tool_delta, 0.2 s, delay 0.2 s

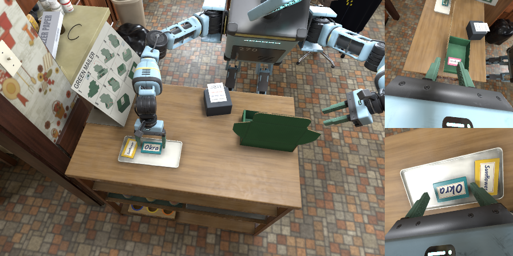R -195 968 502, -4 95 -31, -99 -1 10, 99. L 454 729 480, -70 70 12, 18 1 98, 40. Base. Camera 1879, -1 86 52, 100 2 0

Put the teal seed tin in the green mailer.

R493500525500500500500 L500500500 B500500500
